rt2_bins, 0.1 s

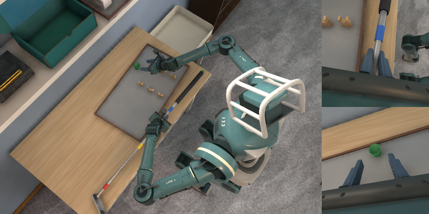R 668 -74 86, 75 15 -65, 11 -99 -10, 57. L 387 94 58, 13 -69 -71, -99 0 -17, 13. Base. Camera 149 535 1420, 20 -32 -93, -78 -62 5

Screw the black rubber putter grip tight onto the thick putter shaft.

0 130 129 127 123 127 130 123 128 128 128 128 128 128 255 128 128 128
